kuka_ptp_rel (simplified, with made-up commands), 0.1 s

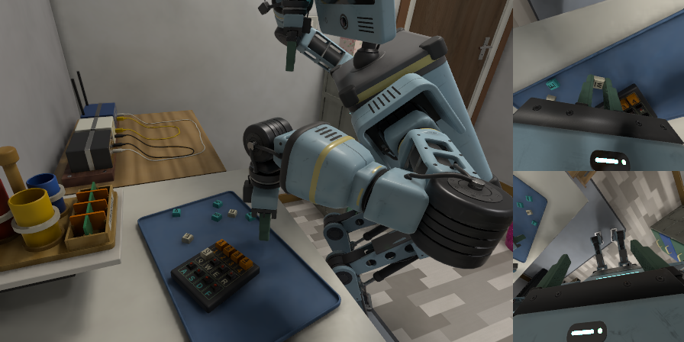R joints 154 2 -65 87 120 -115 98, 363 36 325, 0 0 -100, 0 -100 0, 110. L joints -9 91 49 126 93 -94 -141, 382 426 45, 0 1 -100, -3 100 1, 18. Torso joints 268. Base. Camera 341 932 467, 11 -87 -48, -99 -14 2

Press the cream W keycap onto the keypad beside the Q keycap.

L: PTP_REL {A1 0.68, A2 0.58, A3 0.06, A4 -1.50, A5 0.72, A6 -0.50, A7 6.81}
L: GRIP(9.2)
